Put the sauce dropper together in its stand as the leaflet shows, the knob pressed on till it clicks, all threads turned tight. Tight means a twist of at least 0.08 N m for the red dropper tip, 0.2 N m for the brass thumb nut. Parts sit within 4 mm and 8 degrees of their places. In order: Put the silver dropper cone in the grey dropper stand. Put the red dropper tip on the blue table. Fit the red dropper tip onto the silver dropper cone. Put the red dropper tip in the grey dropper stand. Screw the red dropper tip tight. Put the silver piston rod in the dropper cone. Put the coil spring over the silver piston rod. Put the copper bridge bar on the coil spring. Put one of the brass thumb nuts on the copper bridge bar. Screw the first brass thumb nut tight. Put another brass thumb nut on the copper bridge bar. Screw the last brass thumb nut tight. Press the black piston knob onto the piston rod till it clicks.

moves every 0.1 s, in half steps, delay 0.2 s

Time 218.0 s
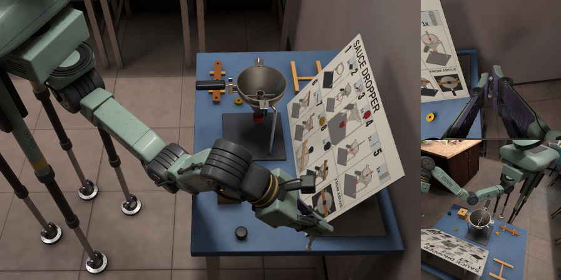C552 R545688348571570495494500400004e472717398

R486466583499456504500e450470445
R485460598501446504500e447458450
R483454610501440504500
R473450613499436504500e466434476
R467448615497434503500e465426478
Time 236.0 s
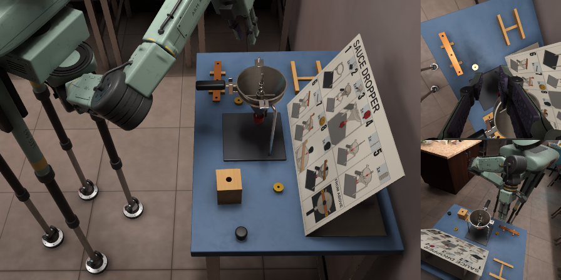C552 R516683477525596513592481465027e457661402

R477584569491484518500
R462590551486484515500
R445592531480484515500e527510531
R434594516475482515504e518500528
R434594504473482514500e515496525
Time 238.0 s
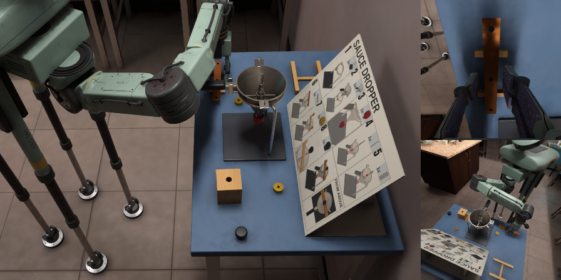C552 R497738494500599489600500496039e475673413

R500500500500500500475
hold
hold
hold
hold
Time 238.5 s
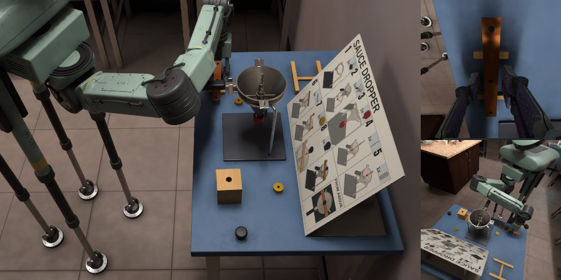C552 R498738494500599489600500496030e475673413

hold
hold
R500500500500500500492
hold
hold
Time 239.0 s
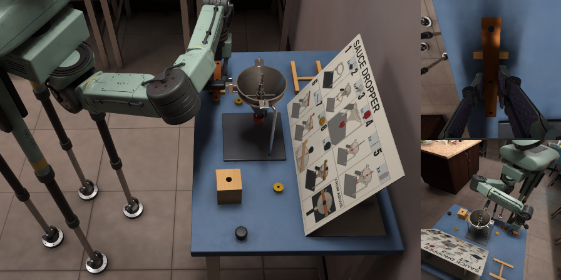C552 R498738494500599489600500496021e475673413

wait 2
R500476500
R501454497500496500500
R504440492500482500500
R504438488500464500500e486486490
R507442483502446499500e485496482
R509450478502434499500e490512476
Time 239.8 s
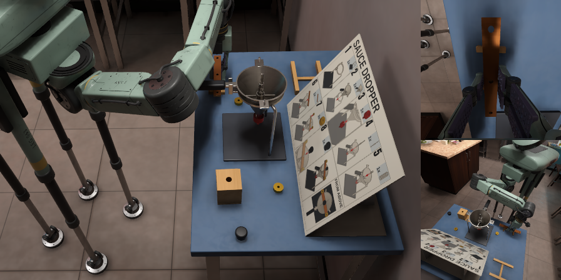C552 R498729493501599489600500506021e472670412

R510454473502426499500e493522473
R510458473503426501500e493522475
R511458475500426500500
R511456475500426500500
R511456475502424499500e488510479
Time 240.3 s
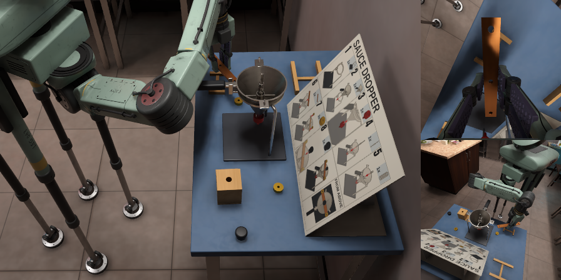C552 R500715486507600494577498564021e470675405

R510456473502424499500e480496477
R508456474502426499500e476488479
R509456476503426501500e480490484
R511454475502426499500e487500487
R510454473502426499500e486494490
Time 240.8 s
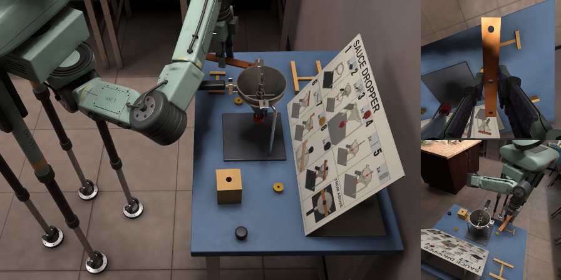C552 R503704479509600502517496598021e465675400

R510456473502424499500e480482490
R508456474502424499500e485482494
R509456476502426499500e489484498
R511456475502426499500e494486502
R510456473502424499500e496484506
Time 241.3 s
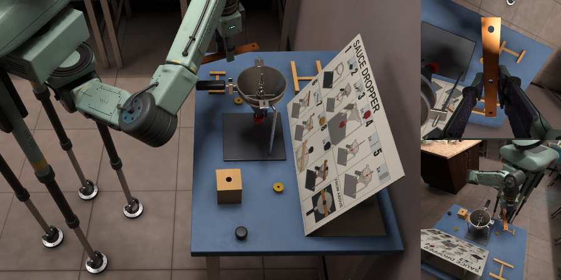C552 R505692472505599510450494586021e462672398

R512456473502426499500e498486507
R517462464501430497500e496486506
R527468450501434496500e481474500
R542476431499440492500e471468495
R551482419499448490500e472474493
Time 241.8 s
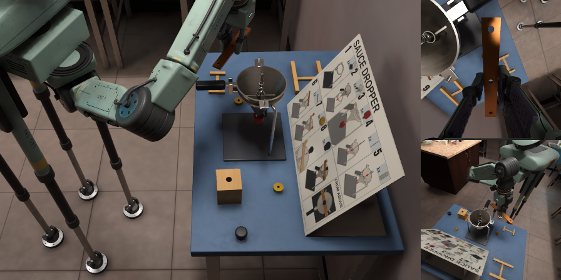C552 R509681464498599513407493535021e460668399

R545492428497462492500e481484494
R534496446497476492500e488490496
R518498473498488494500e493496498
R506500492
hold
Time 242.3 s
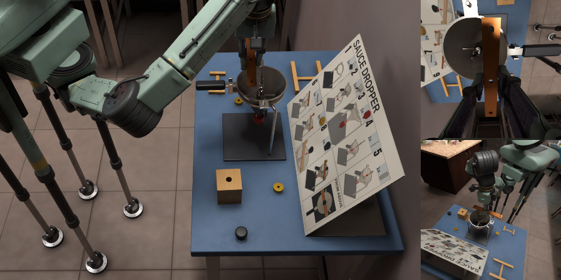C552 R520677447500599511400500500021e455664397

hold
R513502500
R525504498498498501500
R526506491e511496513
R519504483e499494504
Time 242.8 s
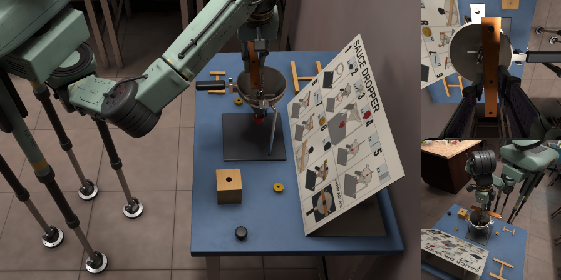C552 R522678446500599511400500499021e457664399

R508502474e494498496
R504502473e490500491
R500504483
R500502494
R500504500
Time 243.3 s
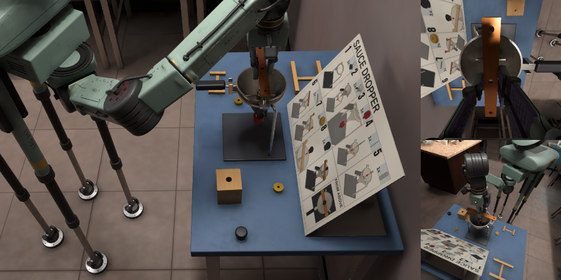C552 R525679441500599510400500499021e456664398

R500506500498500501500
R500506500
R498504501500500500500
R498502501
hold
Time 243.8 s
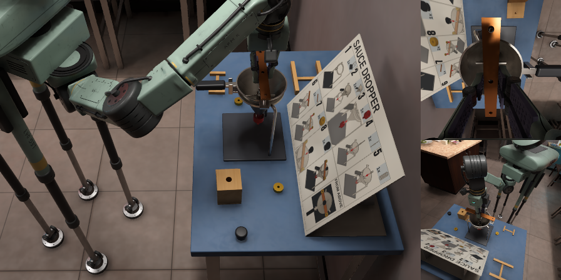C552 R525681440500600509400500498021e456664398

R500500500
hold
R500500500
R501504502
R501510502
R499510503
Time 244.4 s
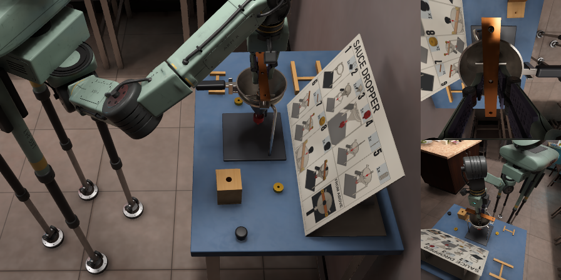C552 R525681441500600509400500498021e456665397

R500506500
R500504500
R500510500
R500514500
R499518498
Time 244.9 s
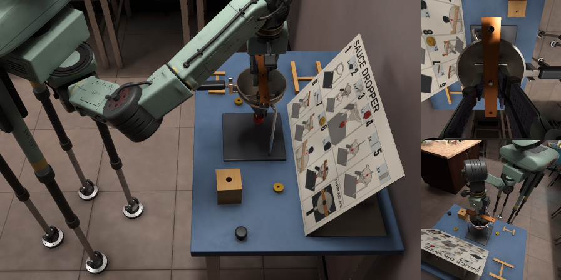C552 R525684441500600509400500498021e456666396

R499516498
R500512500
hold
hold
R500502500500500500512
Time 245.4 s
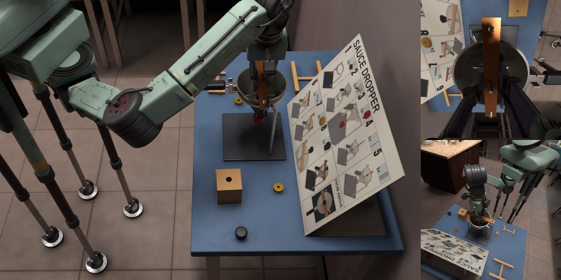C552 R525688441500600509400500498021e456669395

hold
hold
hold
hold
hold
hold
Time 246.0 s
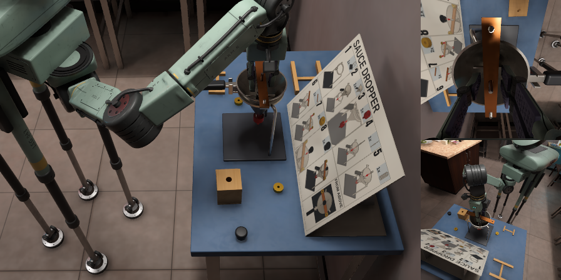C552 R525688441500600509400500498033e456669395

hold
R500476500e499484509
R499454503502502499500e500474517
R491444522511508501500e499478515
R479452545526516502503e494492502
R468466574543526502500e486514477
R460484598556536504500e476538455
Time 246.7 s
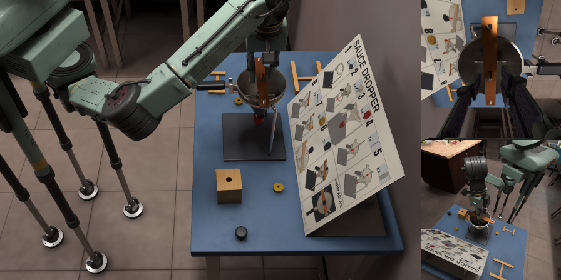C552 R524679444500599515400500503033e455665397

R456494606561540505500e469550445
R456502606556542504500e470564445
R465526596544548506500
R475556589530552509504
R488586563508552512500e461496479
